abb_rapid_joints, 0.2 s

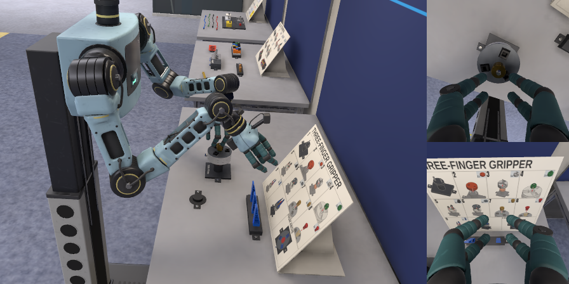R joints 7 2 -17 125 -8 -90 106, 519 -152 261, 69 0 -73, 0 -100 0, 28, tips 19 -22 131, 19 22 131, -19 22 131, -19 -22 131. L joints 18 27 -33 114 41 -114 158, 375 152 147, -11 -4 -99, 40 -92 0, 35, tips 19 25 131, 19 -26 131, -19 -25 131, -19 25 131. Torso joints 872. Base. Camera 341 -1059 837, 2 87 -50, 100 1 6
T_ROB_R: MoveAbsJ [7.5,2.0,-17.4,124.8,-8.4,-89.6,105.6], vmax, fine, tool0;
T_ROB_R: g_MoveTo 28.0;
T_ROB_R: Set_thumb [18.6,-22.4,131.3];
T_ROB_R: Set_index [18.6,21.8,131.2];
T_ROB_R: Set_middle [-18.6,21.8,131.3];
T_ROB_R: Set_ring [-18.6,-21.8,131.1];
T_ROB_L: MoveAbsJ [17.7,26.6,-32.9,113.7,40.8,-114.1,157.9], vmax, fine, tool0;
T_ROB_L: g_MoveTo 34.6;
T_ROB_L: Set_thumb [18.6,25.3,131.0];
T_ROB_L: Set_index [18.6,-25.5,131.1];
T_ROB_L: Set_middle [-18.6,-25.0,131.2];
T_ROB_L: Set_ring [-18.6,25.4,131.1];
Set_torso [872.1];
Set_base [0.0,0.0,0.0];

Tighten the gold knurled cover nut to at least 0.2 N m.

T_ROB_R: g_MoveTo 27.8;
T_ROB_R: Set_index [18.6,22.5,130.5];
T_ROB_R: Set_middle [-18.6,22.5,130.6];
T_ROB_R: Set_ring [-18.6,-21.7,131.2];
T_ROB_L: MoveAbsJ [17.4,26.8,-33.0,113.3,40.6,-113.5,157.6], vmax, fine, tool0;
T_ROB_L: g_MoveTo 35.2;
T_ROB_L: Set_thumb [18.6,26.0,131.4];
T_ROB_L: Set_index [18.6,-25.8,131.1];
T_ROB_L: Set_middle [-18.6,-25.3,131.3];
T_ROB_L: Set_ring [-18.6,25.2,131.3];
Set_base [0.1,-0.1,0.0];
